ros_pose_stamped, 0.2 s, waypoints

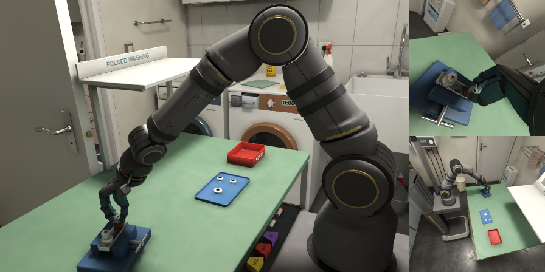R 535 102 82, -2 -1 -100, 100 5 -2, 11, tips 13 28 104, 21 51 106, 4 51 105. Base. Camera 35 534 512, 48 -80 -36, -87 -49 -6
pose: {position: {x: 0.5345, y: 0.1021, z: 0.0821}, orientation: {x: -0.689, y: -0.725, z: 0.011, w: 0.002}}
gripper: {position: 0.0111}
thumb: {thumb_x: 0.0129, thumb_y: 0.0276, thumb_z: 0.1036}
index: {index_x: 0.0205, index_y: 0.0513, index_z: 0.1060}
middle: {middle_x: 0.0044, middle_y: 0.0513, middle_z: 0.1053}
base: {forward: 0.0000, left: 0.0000, turn_left: 0.000}

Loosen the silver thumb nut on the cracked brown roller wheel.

pose: {position: {x: 0.5339, y: 0.1019, z: 0.0798}, orientation: {x: -0.489, y: -0.872, z: 0.007, w: 0.004}}
gripper: {position: 0.0000}
thumb: {thumb_x: 0.0138, thumb_y: 0.0357, thumb_z: 0.1012}
index: {index_x: 0.0185, index_y: 0.0423, index_z: 0.1029}
middle: {middle_x: 0.0046, middle_y: 0.0454, middle_z: 0.1032}
base: {forward: -0.0001, left: 0.0001, turn_left: 0.001}
